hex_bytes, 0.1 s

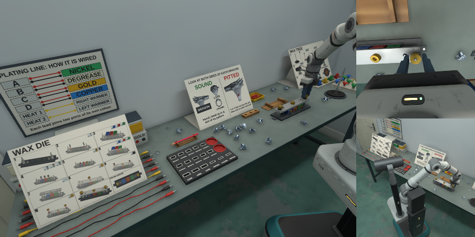R 747 588 1119, 1 100 1, 86 -1 51, 35. Base. Camera 670, -5 53 85, 100 9 0

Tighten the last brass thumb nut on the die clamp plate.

8008008007FD7F6543AEA800800800
